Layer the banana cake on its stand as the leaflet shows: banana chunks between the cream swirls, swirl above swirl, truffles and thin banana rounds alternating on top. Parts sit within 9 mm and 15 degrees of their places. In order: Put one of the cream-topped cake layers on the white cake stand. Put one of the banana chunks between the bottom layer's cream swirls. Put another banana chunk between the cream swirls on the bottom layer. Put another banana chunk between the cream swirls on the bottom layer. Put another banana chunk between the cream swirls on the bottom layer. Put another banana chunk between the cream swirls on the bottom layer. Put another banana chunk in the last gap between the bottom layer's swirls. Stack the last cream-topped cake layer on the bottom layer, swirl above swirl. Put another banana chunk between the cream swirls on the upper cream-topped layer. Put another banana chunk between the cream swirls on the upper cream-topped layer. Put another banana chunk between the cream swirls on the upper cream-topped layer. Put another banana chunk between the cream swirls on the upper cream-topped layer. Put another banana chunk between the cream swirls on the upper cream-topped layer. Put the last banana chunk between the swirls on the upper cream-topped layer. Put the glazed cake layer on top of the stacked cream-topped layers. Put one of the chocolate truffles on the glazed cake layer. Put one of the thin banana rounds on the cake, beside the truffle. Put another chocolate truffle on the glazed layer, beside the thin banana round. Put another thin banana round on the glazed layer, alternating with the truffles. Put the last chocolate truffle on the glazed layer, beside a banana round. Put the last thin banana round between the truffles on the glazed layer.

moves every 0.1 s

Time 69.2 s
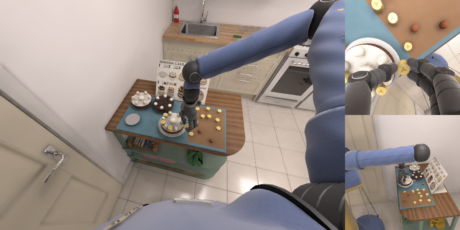C551 R522666365500600500559500419019t500479676i515518678m485521678e617530366 E492551

R476492509500484500500
R482496506500489500500
R488499504501495500500
R493500502t500505498i500498499m500494498
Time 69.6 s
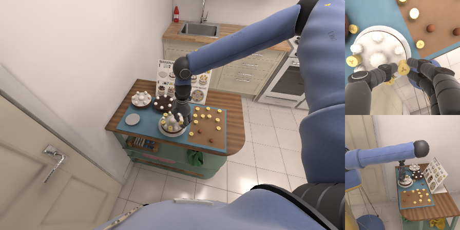C551 R515664368500600500572500431019t500479676i515518678m485521678e609528370 E492551

R497499500500500501500
hold
hold
hold
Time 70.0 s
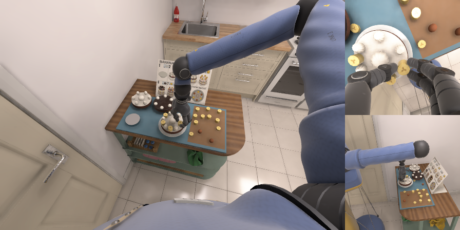C551 R514664369500600500572500431019t500479676i515519678m485521678e609529370 E492551

R498505499500500499500
R498511500
R499514500
R500514499
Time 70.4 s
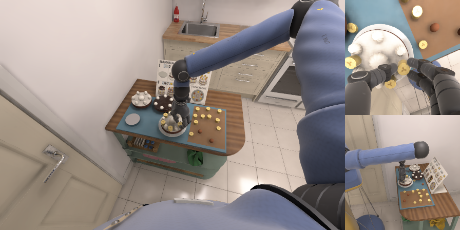C551 R514669369501600500572499431019t500478676i515519678m485521678e608532371 E492551

R500510499
R499506499e498503501
Re500501500
hold
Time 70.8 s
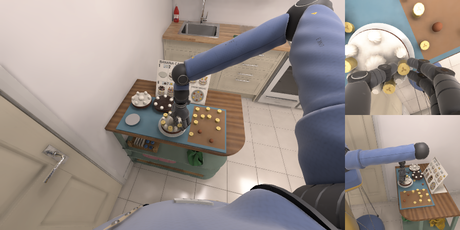C551 R514672369500600500572500431019t500479676i515519678m485521678e607534371 E492551

hold
R500499499
hold
hold
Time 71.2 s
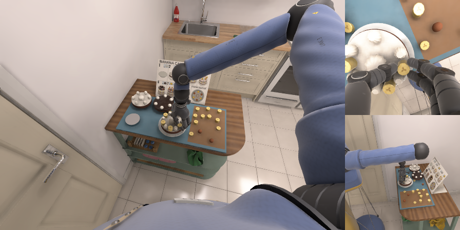C551 R514672369500600500572500431019t500478676i515519678m485521678e607533371 E492551

Rt500503499i500499500m500497499
Rt500501500i500499500m500499500
Rt500498500i500502500m500501500
Rt500497500i500503500m500503500
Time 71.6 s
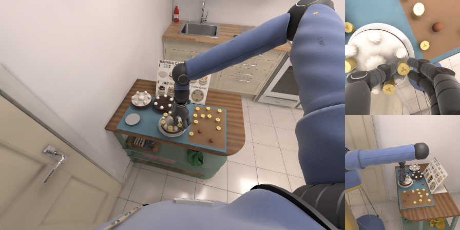C551 R514672369500600500572500431022t500477677i515520678m485522678e607533371 E492551

hold
hold
R499496499i500502500
R499490498i500502500
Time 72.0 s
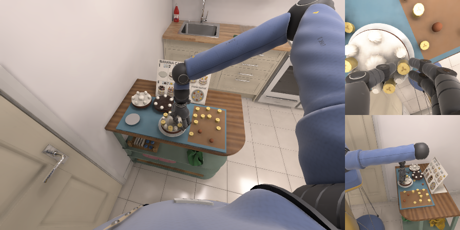C551 R514671369500600500572500431026t500475676i515522678m485524678e607533371 E492551

R503484501
R509480505500499500500
R520482513500497500500
R533490521500496500500e532491485
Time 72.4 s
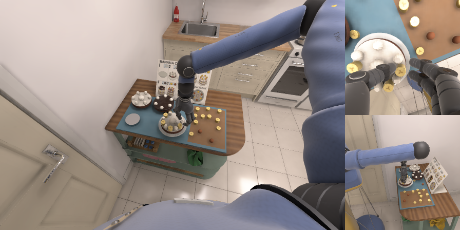C551 R521664374500600500574500433026t500475676i515523678m485524678e614529368 E492551

R541500526500495500500
R542508527500495500500
R538517523500495499500
R531524519501495499500
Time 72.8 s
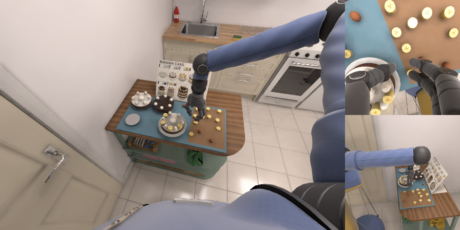C551 R538670385500600500580500439026t500475676i515524678m485524678e627530361 E492551

R520527513501496500500
R511526506501497500500e509528497
R505521502501497500500e507527498
R502513500e503519499
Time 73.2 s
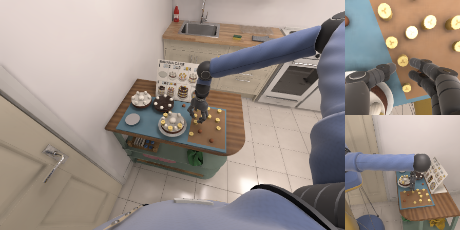C551 R543681389500600500582500443027t500475676i515524678m485524678e631540360 E492551

R500505499
R499502498
hold
hold
hold
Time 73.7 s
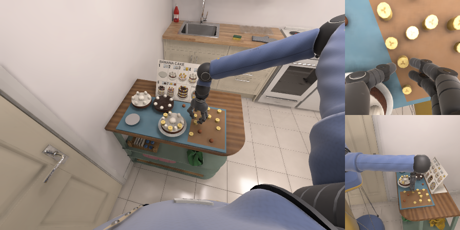C551 R543682389500600501582500443027t500475676i515524678m485524678e632542360 E492551

R500505499t500493500i500507500m500506500
R500510500499501499500
R500514500
R499514499500500500500
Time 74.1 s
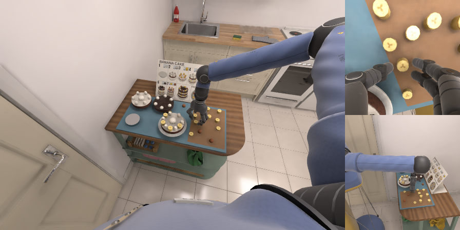C551 R544688389501600499582499443039t500468676i515530678m485530678e630544361 E492551

R499511498
R499505499
R499502499
hold
